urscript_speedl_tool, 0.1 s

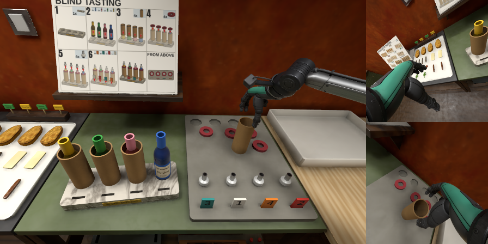R 241 359 500, -2 100 0, -12 0 99, 74, tips 15 2 124, 24 92 125, 6 91 125, -10 40 66, -22 39 59. L -486 296 137, 0 100 0, 37 0 -93, 96, tips 15 12 123, 21 -106 124, 4 -106 125, -13 -107 122, -28 -104 102. Base. Head -22 33. Camera 538, 2 62 78, 100 -4 0

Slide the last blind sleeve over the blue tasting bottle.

speedl(in_tool([-0.001, -0.005, 0.091, 0.00, 0.00, 0.04]), a=5) # right
rq_move(57) # right
set_thumb([0.000, 0.000, 0.000]) # right
set_index([0.000, 0.000, 0.000]) # right
set_middle([0.000, 0.000, 0.000]) # right
set_ring([0.000, 0.000, 0.000]) # right
set_little([0.000, 0.000, 0.000]) # right
speedl(in_tool([0.000, 0.000, 0.000, 0.00, 0.00, 0.00]), a=5) # left
rq_move(0) # left
set_thumb([0.000, 0.000, 0.000]) # left
set_index([0.000, 0.000, 0.000]) # left
set_middle([0.000, 0.000, 0.000]) # left
set_ring([0.000, 0.000, 0.000]) # left
set_little([0.000, 0.000, 0.000]) # left
set_base([0.000, 0.000, 0.00])
set_head([0.00, 0.00])
